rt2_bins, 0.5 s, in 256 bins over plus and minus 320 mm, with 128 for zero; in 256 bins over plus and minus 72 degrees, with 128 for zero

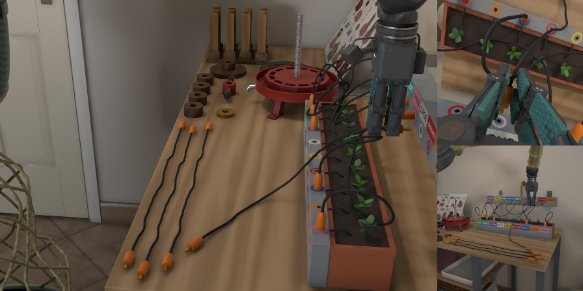R 883 -409 222, -1 0 -100, 23 97 0, 13. Base. Camera 493 -1295 642, 11 89 -45, 99 -12 0

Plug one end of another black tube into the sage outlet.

0 129 128 127 128 128 128 255 128 128 128
